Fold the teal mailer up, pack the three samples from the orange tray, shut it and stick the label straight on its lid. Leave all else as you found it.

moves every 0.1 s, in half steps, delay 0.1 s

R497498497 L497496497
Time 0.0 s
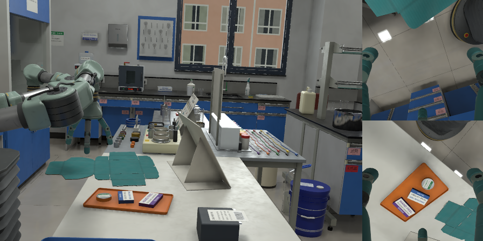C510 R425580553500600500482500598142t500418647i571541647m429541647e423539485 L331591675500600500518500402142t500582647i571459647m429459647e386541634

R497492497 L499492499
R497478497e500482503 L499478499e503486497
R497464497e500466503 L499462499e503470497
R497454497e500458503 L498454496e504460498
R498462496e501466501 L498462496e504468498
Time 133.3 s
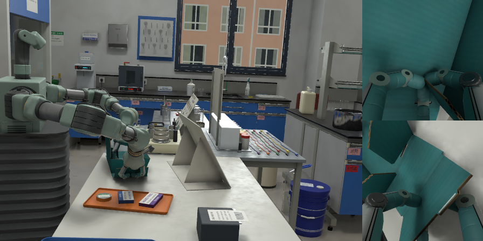C510 R453630626485585551524553419007t500490633i506506634m485508632e430554539 L427636691483592464461460417000t500512633i506498630m494498630e386565758

R491476533425500477500t500509493i487489487m511493492
R491474536436500480500t500510494i487488488m510493493
R489468537452500484500
R488460538462500488500
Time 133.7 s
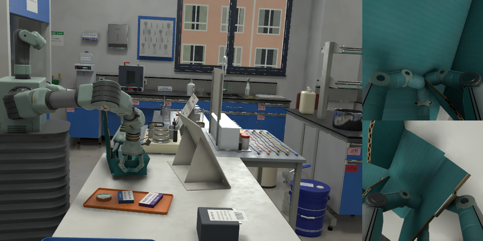C510 R452627629497599510528511405002t500491631i503506631m490507629e438537562 L427636691483591464461460417000t500512634i506498630m494498630e386565758

R487454543470500491500i487486487m511492491
R485450547476500493500e495450598
R484454554480500495500e491456594
R483460558482500496500
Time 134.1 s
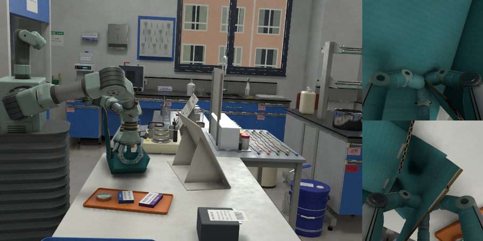C510 R450619636504599488528488405003t500492632i503507632m490507630e438524584 L427636691483592464461460417000t500512634i506498630m494498630e386565758

R481470560483500495500
R481478557483500495500
R484486551484500496500
R487492543487500496500
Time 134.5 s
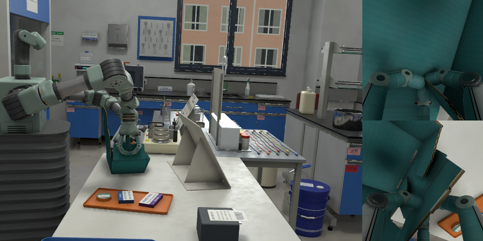C510 R447613644507598479527478406002t500492631i503507632m491507630e436521596 L427636691483591463461460417000t500512634i506498630m494498630e386565758

R491496527
hold
R503498486513500504500t500511493i486488487
R509496462528500508500
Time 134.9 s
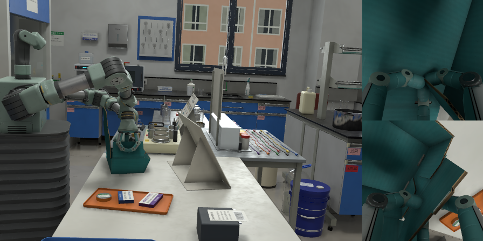C510 R446613649509596473527472408002t500491631i503506632m491507630e435520605 L427636691483591463461459417000t500512634i506499630m494498630e386565758

R516500440540502513500
R517506430544502512500t500509493i488490488m510493492
R516504440538500512500t500504498i495495496m504497497
R512498456528500508500t500500499i500500499m500500499
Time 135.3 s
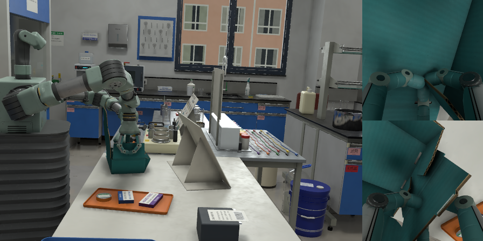C510 R448613641502600495528495404002t500492632i503506632m491507631e438525578 L427636691483591463461460417000t500512634i506499630m494498630e386565758

R508484472521500507500t500498500i502501500m499501500
R505468480516500504500t500501499i500500499m500500499
R505458483513500504500t500500499i500500499m499500500
R505454483509500503500t500499499i501501499m498501499
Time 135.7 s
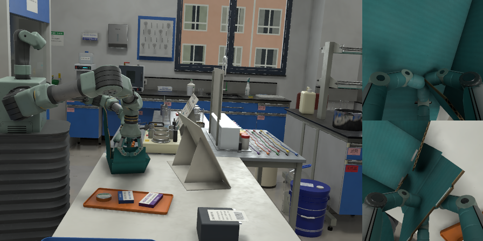C510 R450611636498600508528508404005t500490633i504507633m490507631e436526567 L427636691483591463461460417000t500512634i506498630m494498630e386565758

R508456483509506505500t500489501i514506500m491505501
R512462481507514510500t500495500i510503500m497501501
R518472478509528517500t500490500i513504500m491504502
R525482477509540522500t500498499i504500500m497501501
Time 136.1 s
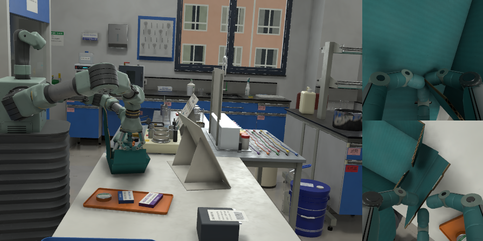C510 R451603633495599513523514404019t500483633i514510632m484510632e434525560 L427636691483591463461460417000t500512634i506498630m494498630e386565758

R528492477509550528500t500491501i508503501m491505501
R532500475509556531500t500498500i502500500m499501500
R533508477508562535500t500492500i508504500m494503500
R536516477508566538500t500499500i502501500m500499500
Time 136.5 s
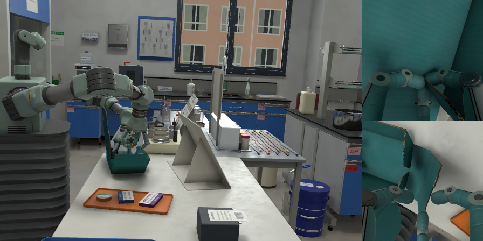C510 R455602630485597521495520402032t500476633i520512633m478513633e434528556 L427636691483591463461460417000t500512634i506498630m494498630e386565758

R538524478508572541500t500492501i507504500m494503500e505544483
R539532477508576541500t500499500i502500500m499501500
R539536477508578544500t500493502i507503503m494504503
R539540477508580544500t500498500i501500500m499501500
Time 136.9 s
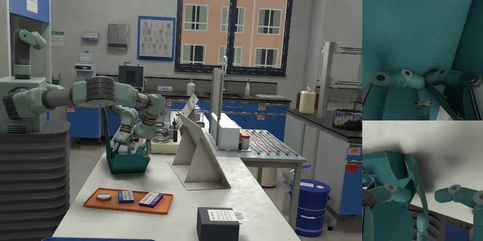C510 R461605627474590534451518415042t500471633i525515633m475514633e435535553 L427636691483591463461460417000t500512634i506498630m494498630e386565758

R541544478507580545500t500495503i506504505m494504505
R538550481505578544500t500496503i504502503m496502503
R527562490505562535500t500495504i505503504m495503504
R516572501505540521500
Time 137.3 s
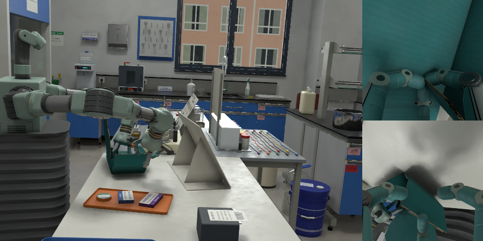C510 R469614623471580552412499453053t500466636i530517637m470518637e435548548 L427636691483591464461460417000t500512634i506498630m494498630e386565758

R504558507503520508500t500498502
R500534506
hold
hold
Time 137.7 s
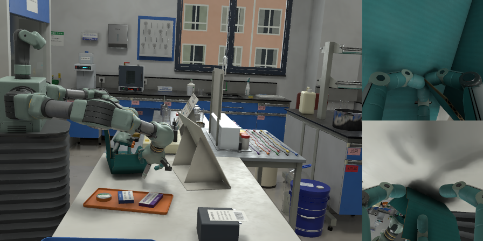C510 R470623624473577557407494465058t500463639i532518638m468519638e435554548 L427636691483591463461460417000t500512634i506498630m494498630e386565758

hold
R496496513
R491496527501500501500i501501502m499500502
R488494547510496507500
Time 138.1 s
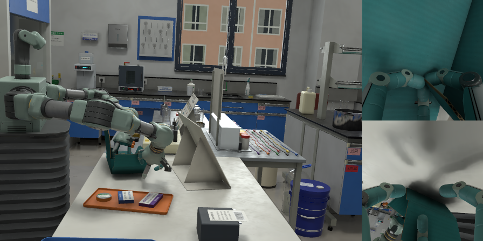C510 R470623625473577557407494465058t500463639i532518638m468519638e435554549 L427636691483591464461460417000t500512634i506498630m494498630e386565758

R488494558519494512500t500499501i501501502m499501502
R491492567522492515500
R492496569520492517500t500499501
R493502571513490515500
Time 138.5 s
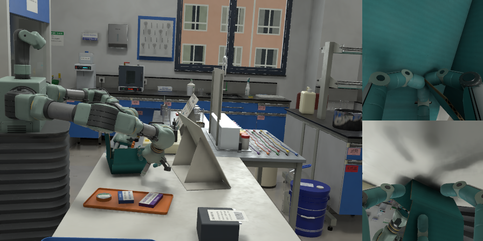C510 R468622635466570563409491461061t500462640i533519640m467520640e437557553 L427636691483591464461460417000t500512634i506498630m494498630e386565758

R493506571505488513500t500499501i501500501m498500501e524520582
R497500567490486510500t500499501m498500502e529496603
R497490561479482510500t500498502i501501502m497500503e526482617
R493482551472480512500m498500503
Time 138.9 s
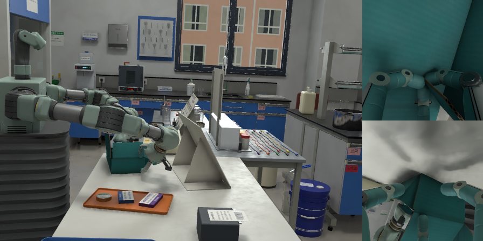C510 R467622646456566561413484454063t500461641i534520641m466521641e441561566 L427636691483592464461460417000t500512634i506498630m494498630e386565758

R482484541473480513500t500498502i501501502m497500503
R465490525477488506500m494499503
R454494511480498498500t500497503i502501503m493500505
R448494505480508483500m494500504
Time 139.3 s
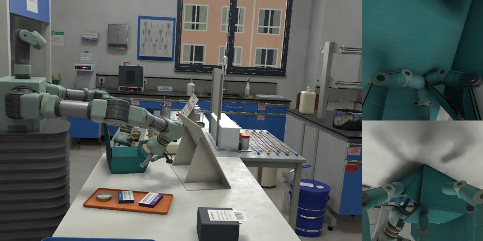C510 R462620652447572545419472449068t500458643i536521644m463521644e443555581 L427636691483591463461459417000t500512634i506499630m494498630e386565758

R452492509478514474500t500498503i502501503m495501504
R459494519481516468500t500500502
R468502525482516466500t500502500i498499497m503499498
R479512524481514468500t500500501m505499498
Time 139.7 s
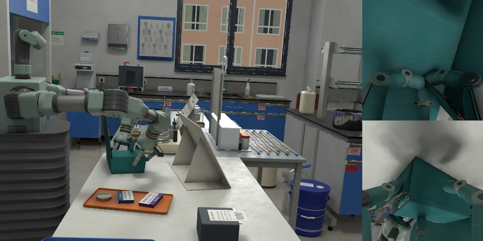C510 R456619654464584540411481459075t500454647i537522646m458522647e442545575 L427636691483591463461460417000t500512634i506499630m494498630e386565758

R490522519477510469500i496497494m505499497
R496528513474508472500i499499498
R502530507471506475500t500507499i494496500m508496500
R504528504476504479500m508496500
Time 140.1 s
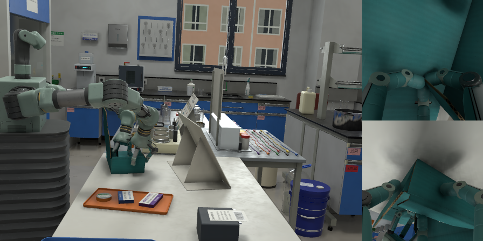C510 R455623657480593531407491466070t500454647i534519641m462521645e442539579 L427636691483591463461460417000t500512634i506499630m494498630e386565758

R507524501480504483500t500507498i494497499m508496498
R508522500484502488500t500505499i493497497m507496497
R510518498486502489500t500505499i492496496
R510518498488500489500t500505499i492496496m505497497e501504528
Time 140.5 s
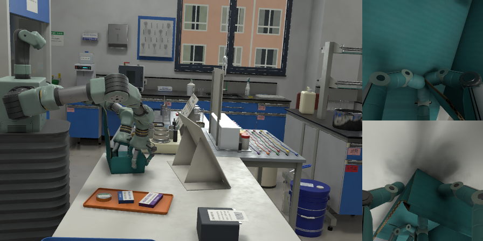C510 R456627657489597520405496468057t500460646i530518641m469518643e441534587 L427636691483591463461460417000t500512634i506499630m494498630e387565758

R510516498488502489500t500505499i493495497m505497498e500508520
R508516497490502490500t500505498m507496496e502512518
R508516497490502493500t500505498i494496498m507496497e502514516
R510516496493500496500t500505498i494497497m508496496
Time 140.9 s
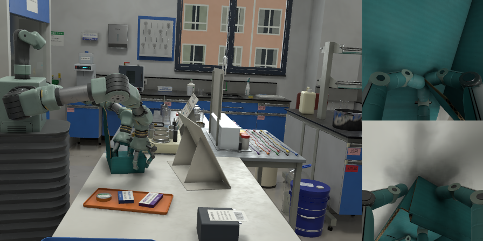C510 R458630656495599513405499469048t500466644i526515638m472516641e441535591 L427636691483591463461460417000t500512634i506499630m494498630e386565758

R513516495493500496500t500504498i493497496m508495496
R513514493493498499500t500504498i493497496m509495496
R513514493492498503500i493496497m510495496
R514512491490494510500t500506494i491495489m513493488
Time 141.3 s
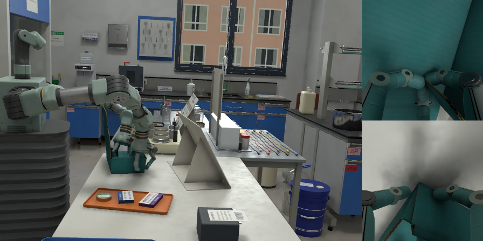C510 R459632655497600509405499469041t500471642i522513636m474515639e441536594 L427636691483591463461460417000t500512634i506499630m494498630e387565758

R514508491489492517500t500506491i492495490m512493488
R518506490486490523500t500506491i492495491m513492488
R517500488486488526500m515492488
R514496491491490521500t500503496i493497497m517491488
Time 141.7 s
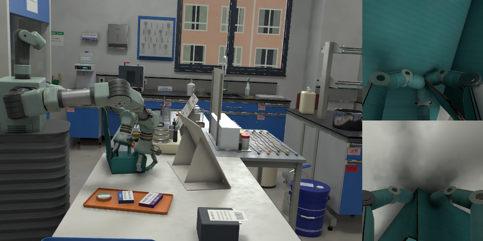C510 R460635655486599501407487465034t500476634i518510629m473514635e441540598 L427636691483591463462459417000t500512634i506499630m494499630e387565758

Rt500510494i487493496m525487484
Ri487493496m527488484
Ri486493494m528488482
Ri485494492m527488482
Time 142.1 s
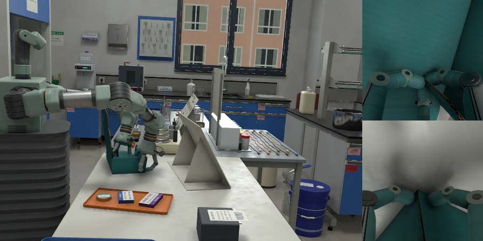C510 R461635654479598497410479462032t500477632i517508630m473513636e441544603 L427636691483591463462459417000t500512634i506499630m494499630e387565758

Rt500510495i484494490m527488481
Ri483494490m527487480
R508490489501502499500
R511488486t500508496i484494490m526488481
R511488486501502499500t500507497i485495491e503502489
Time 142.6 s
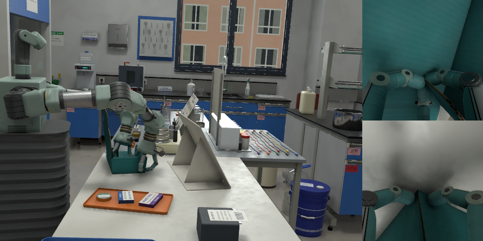C510 R461635654479598497410480462031t500478632i516508630m474513636e441543603 L427636691483591463462459417000t500512634i506499630m494499630e387565758

Rm526489482e503506489
Rt500506498i487496493m526489482
Rm525489482
Rt500505498
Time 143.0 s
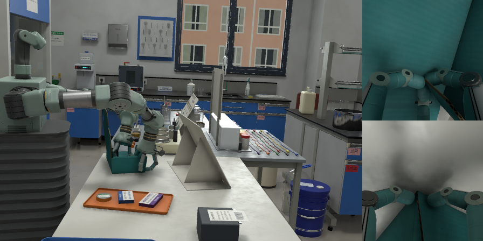C510 R461634654480598497410481462030t500478632i515508630m473514636e441544602 L427636691483591463462459417000t500512634i506499630m495499630e387565758

Ri488496492
hold
Rm526489481 L489528497t500486490i486506489m513506489
L490520499t500495497i495502497m505502497
Rt500504498i488497492 L493510499t500501500i501500500m499500500
L496500499500500506500t500502500i502499500m498498500
L494492500502498504500t500499499i500499500m498499500
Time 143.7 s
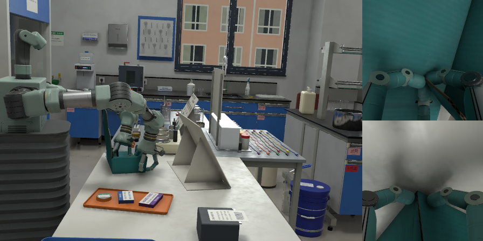C510 R462634654481598497410481462030t500478632i515508630m473514636e441544601 L428636691483591463462459417002t500515635i508500629m495500629e387565758

L486488506506482508500t500500499i500497501m497498501
Rm525489481 L478486509512466514500t500502499i503496501m496497501
L476484516520450519500t500505499i508493503m492494502
Ri486499493 L483484520526442522500t500503498m495495502
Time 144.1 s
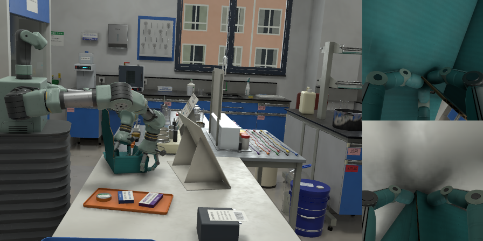C510 R463634653481598497409481462030t500477633i516507629m475514635e442543601 L426635692482592465475461412008t500517634i509497629m491497630e386564759

Rt500504499i487501495m522490484 L491484521529444519500t500504499i511491503m492494502
R497496497t500502499i490502497m519491487 L496484518529452516500t500501499i508492502m495496501
L498484517526458514500t500504500i510492502m493496501
Ri489502496 L498482517526460511500t500502500m496497500
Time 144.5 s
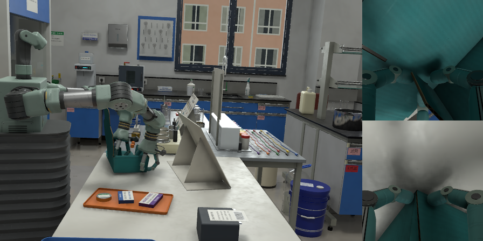C510 R463634653480598497409481462030t500477633i516507630m474513635e442543601 L424632697481595475512477403028t500521633i521487633m483490632e386559759

L495484517523460511500t500505500i504499500m495497500
L493480516520462508500i500501499
L495468511511474505500t500504500m496498500
L497448506t500501500m498499500
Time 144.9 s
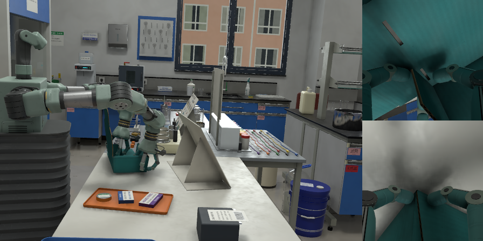C510 R462634653480598497409481462030t500477632i516507630m475513635e442543600 L423630700480596482532489406036t500526633i524485633m478488632e387557759

L503434500i499501500
L504428498t500498500i497502500m502501500
L506430500t500497499i497502499m504502499
L506434500t500498500i498501500m502501500
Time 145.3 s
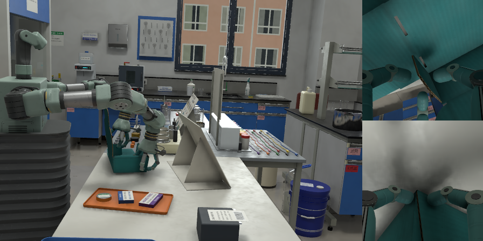C510 R462634653480598497409481462030t500477632i516507630m475513635e442543600 L424619700480596482535490407035t500526633i523487633m478487632e386551759

L503454500t500497499i496503498m504502498
Lt500501500i500500501m500500501
Lt500501500
Li501499501m498499501
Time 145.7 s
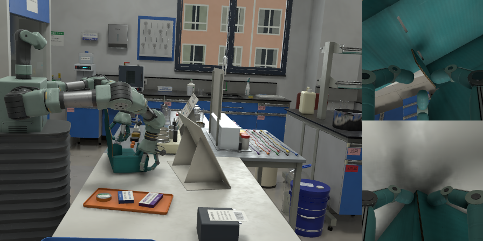C510 R463634653480598497409481462030t500477632i516507630m475513635e442543600 L425612701480596482535490407031t500525632i521488633m480488633e385546759

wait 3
L498500496
L500500497
hold
Rt500503499
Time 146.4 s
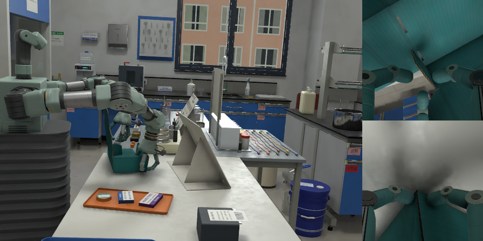C510 R462634653480598497409481462030t500477632i516507630m475513635e442543600 L425613701480596482535490407032t500525632i521488633m479488633e386546759

hold
hold
L522490460506472503500t500498500i498501499m502501499
L545484424511446505500t500495498i494504497m506504497
L556484398516424507500t500499500i499501500m501501500
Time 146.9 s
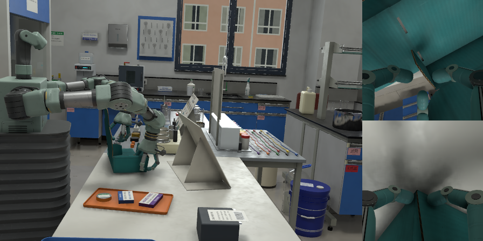C510 R462633653480598497409481462030t500477632i516507630m475513635e442543600 L427612698481596482543491410031t500524632i520488632m479488632e390546755

L550492399517418505500t500495498i494504497m506504497
L534500410517414505500t500499502i499501502m501500502
L524504423514414505500t500497501i497502501m503501501
L514508436511414505500t500497501m502501502
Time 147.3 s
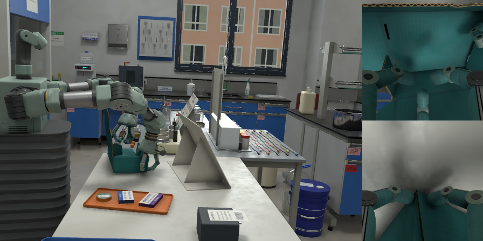C510 R463634652480598497409480462030t500477632i516507630m475513635e442543600 L436611681485597484580502440021t500520632i516491631m484491631e400548744

R497496500 L510508446511414505500t500496500i497502501m504502501
L508508455511414505500t500496500
L503508462511412505500t500497498i495503497m505503497
L504506467510412504500t500492495i488506492m511506492
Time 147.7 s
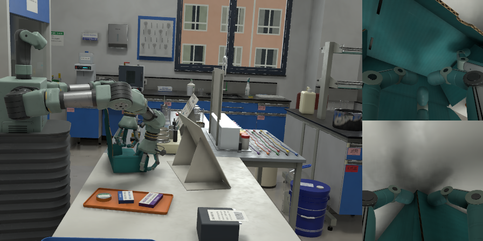C510 R463634653480598497409481462030t500477632i516507630m475513635e442543600 L438613672490598484599508488014t500516632i513493633m487492633e403551738

Ri489501495 L502502472509412503500t500496500i496502500m503502500
L504498470509414503500
L508494460507414504500t500499503i499500504m501500504
L518488435506420503500t500497502i497501502m503501502
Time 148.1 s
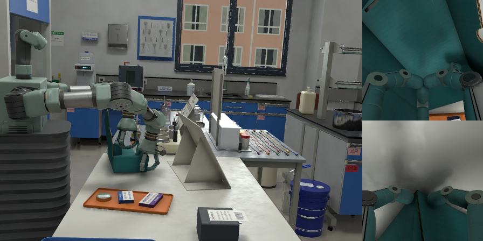C510 R463634653480598497409481462030t500477632i516507630m475513635e442543600 L439614668495599486594509533003t500511631i508496631m492495631e405553736

L525486408504428504500t500496500i496502500m504502500
L526486395503448503500t500495500i496502500m504503500
L522490402501468501500t500498499i497502498m503502498
L513492435t500498498i496502497m504502497
